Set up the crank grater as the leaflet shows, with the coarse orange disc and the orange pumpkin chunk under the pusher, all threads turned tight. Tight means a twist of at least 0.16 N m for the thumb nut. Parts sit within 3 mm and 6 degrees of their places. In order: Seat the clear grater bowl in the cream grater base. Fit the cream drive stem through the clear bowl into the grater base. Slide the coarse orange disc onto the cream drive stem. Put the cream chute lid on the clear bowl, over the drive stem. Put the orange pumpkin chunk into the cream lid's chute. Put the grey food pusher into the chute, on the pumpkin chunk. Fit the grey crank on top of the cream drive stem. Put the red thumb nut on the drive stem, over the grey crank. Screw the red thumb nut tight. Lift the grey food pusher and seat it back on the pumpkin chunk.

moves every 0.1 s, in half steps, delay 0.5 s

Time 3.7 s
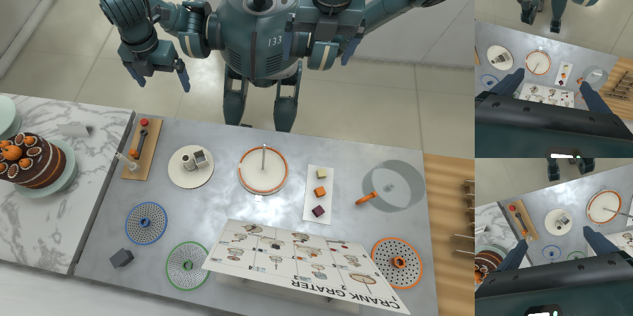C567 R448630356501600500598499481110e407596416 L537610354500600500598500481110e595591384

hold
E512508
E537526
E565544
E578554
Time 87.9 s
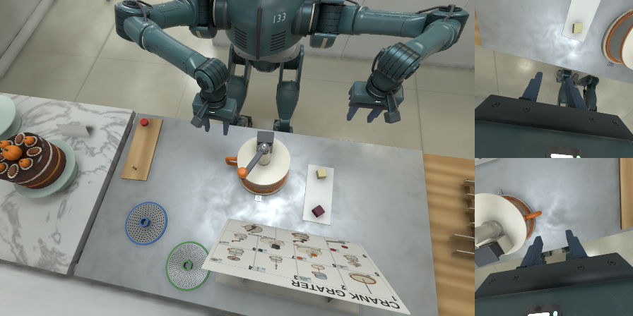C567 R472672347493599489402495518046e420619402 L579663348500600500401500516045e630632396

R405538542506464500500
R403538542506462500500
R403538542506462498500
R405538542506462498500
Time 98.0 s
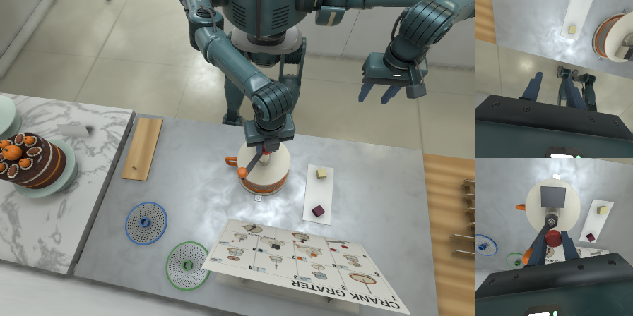C567 R511659323500600500599500516029e474616387 L578641348500600500401500516045e629610396

R496502522
R498508514
R500514506
R500518500
R500516498
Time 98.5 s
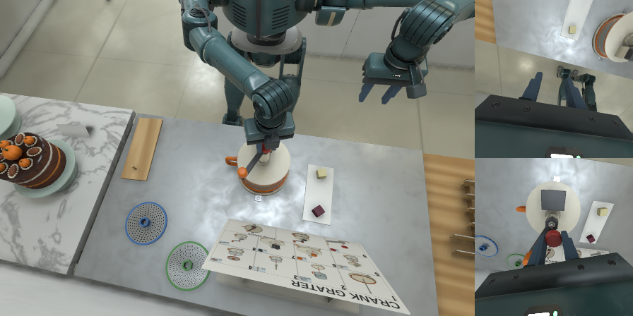C567 R511659325500600500599500516029e469615386 L579641348500600500401500516045e629610396

R500510500
hold
hold
R500504500500544500500
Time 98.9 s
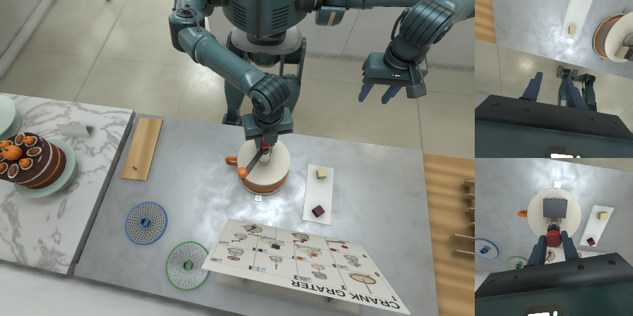C567 R511661328500600500599500516029e463615385 L579641348500600500401500516045e629610396

R500504500498590500500
R502504500498614500500
R502504500498616500500e504490502
R502504500498616500500
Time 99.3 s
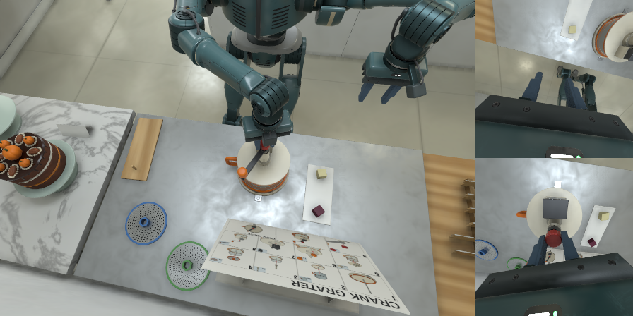C567 R510662328500600500599500516029e463616385 L579641348500600500401500516045e629610396

R502504500498616500500
R502502498498616498500
R502502498498616498500
R502502498496616500500
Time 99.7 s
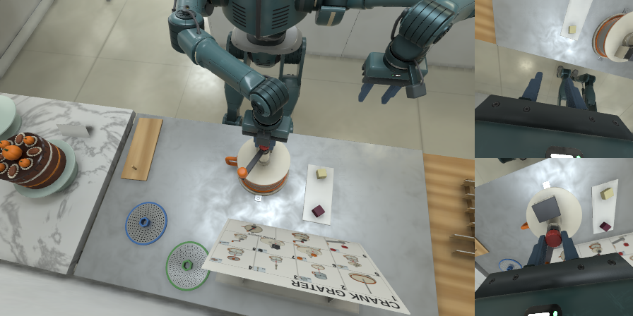C567 R510662328500600500594500466029e463615385 L578641348500600500401500516045e629610396

R504502498496616500500
R504502498496616500500
R504502496496616498500
R502502496496616498500
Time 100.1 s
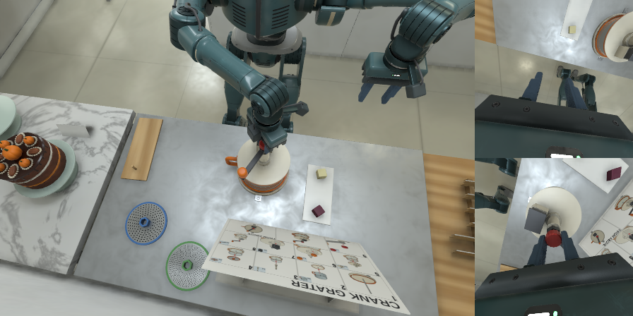C567 R510662328500600501540501408029e463613386 L578641348500600500401500516045e629609396

R502502496496616500500e502486506
R502502496496616500500
R502502494496616500500
R502500494496616500500
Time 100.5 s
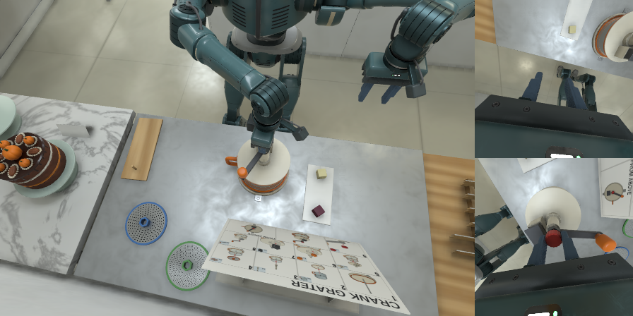C567 R510663329500600501460501408029e463613386 L578641348500600500401500516045e629609396

R500500494496616502500
R500500494496616502500
R500500494496616500500
R500500494496616500500
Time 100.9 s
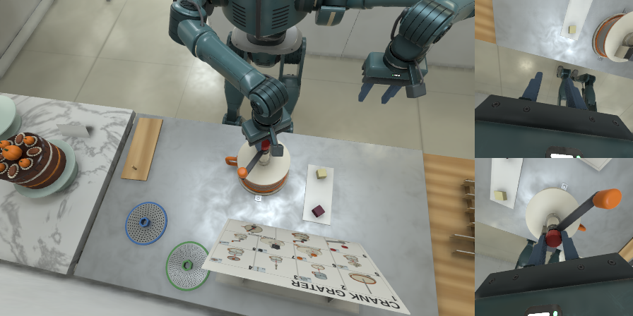C567 R510663329500600501406501466029e464610387 L579641348500600500401500516045e629610396

R500500494496616500500
R500500496496618500500
R500500496498618500500e510484508
R498500496498616500500
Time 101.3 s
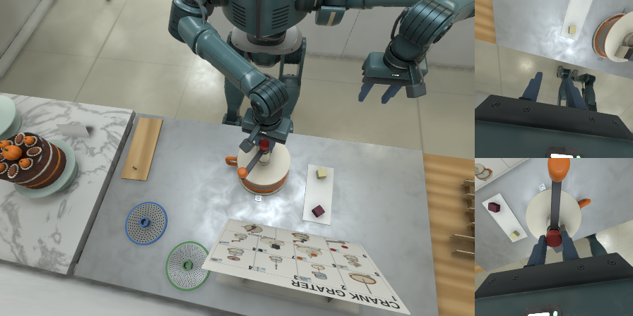C567 R511663329500600501416500554029e464609387 L579641348500600500401500516045e629610396

R498498496496608500500
R498498496498570500500
R498498496498528500500
hold
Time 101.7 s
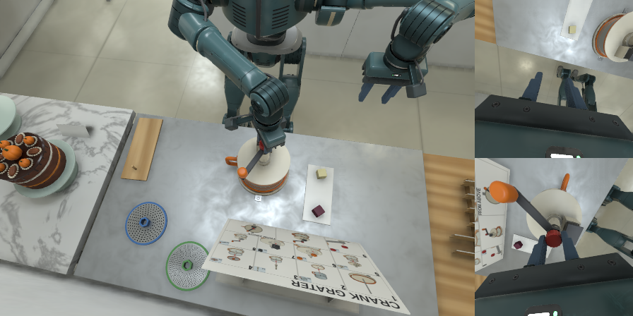C567 R511663329500600500472500596029e465607388 L579641348500600500401500516045e629610396

hold
R498498496498500500510
R498498496498500500509
hold
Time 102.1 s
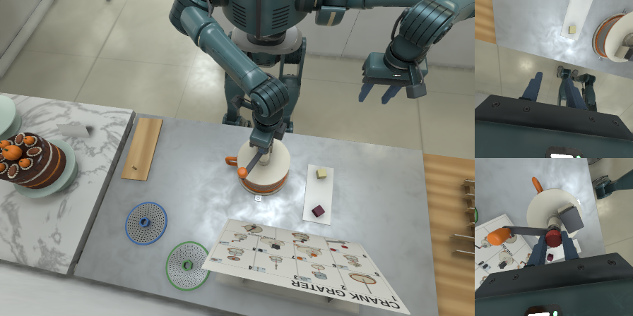C567 R511663328500600501541499591029e467605389 L579641348500600500401500516045e629610396

R502500500
R502500500498492500500
R500500500500456500500
R500500500502418502500
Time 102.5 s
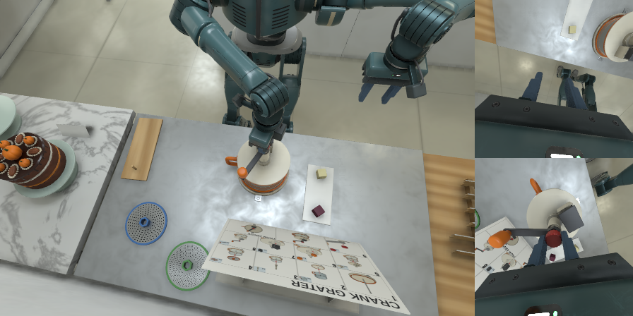C567 R511663328500600501544499590030e467605389 L579641348500600500401500516045e629609396

R500502500502396502500
R500502502502392500500
R498500500500392500500
R500500500500392500500
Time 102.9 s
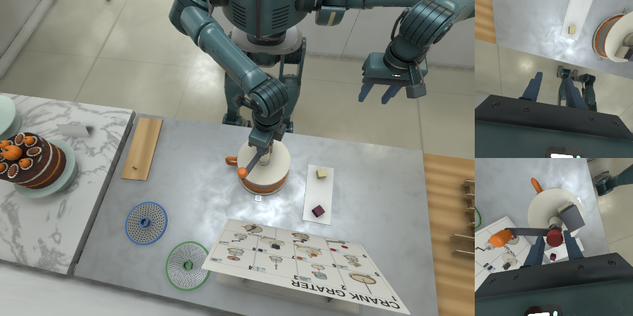C567 R511663328500600500542500591038e467605389 L579641348500600500401500516045e629609396

R502500500502392502500
R500500500502392502500
R500500500502392500500
R500500500502392500500
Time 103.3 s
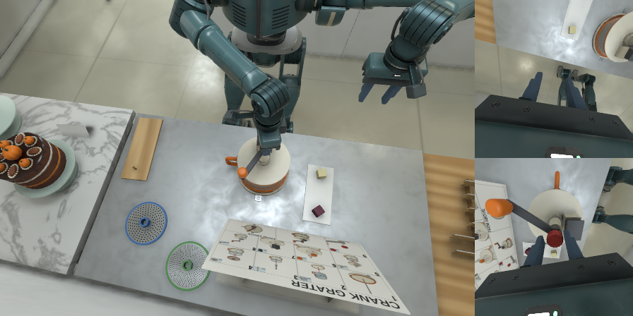C567 R511663328500600500477500597038e466607388 L579641348500600500401500516045e629610396

R500502500500392500500
R500502500500392500500
R500500500502392502500
R500500500502392502500
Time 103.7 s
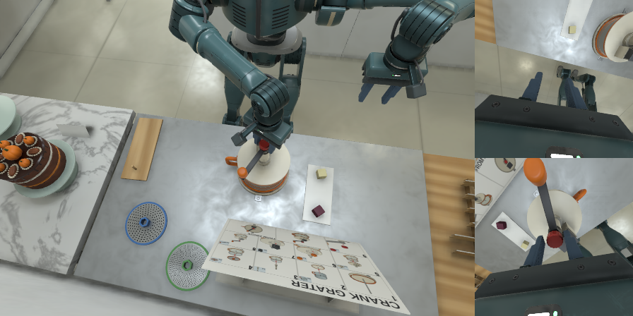C567 R511663328500600500416500554038e465609387 L579641348500600500401500516045e629610396

R502500500502392500500
R498500500502392500500
R500500500502392500500
R500500500500392500500
